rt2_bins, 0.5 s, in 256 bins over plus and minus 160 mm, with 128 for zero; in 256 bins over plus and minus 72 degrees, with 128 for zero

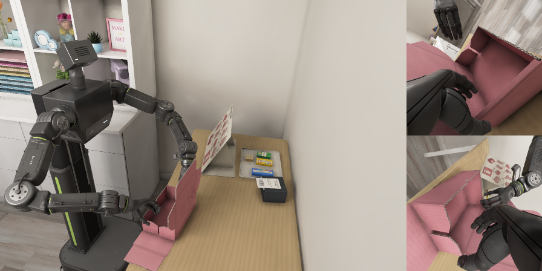R 529 -283 115, 68 -3 -73, 9 100 4, 49, tips 12 9 104, 18 70 105, 3 70 105, -11 71 102, -23 73 92. L 596 -52 90, 23 1 -97, 2 100 1, 50, tips 12 -8 104, 18 -70 105, 3 -70 105, -11 -70 102, -23 -73 92. Base. Camera 945 -1017 979, -24 83 -50, 96 29 3

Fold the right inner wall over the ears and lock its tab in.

0 121 98 126 151 147 111 98 128 128 128 128 128 128 128 128 128 128 128 128 128 128 128 114 93 132 126 138 159 97 128 128 128 128 128 128 128 128 128 128 128 128 128 128 128 128 128 128
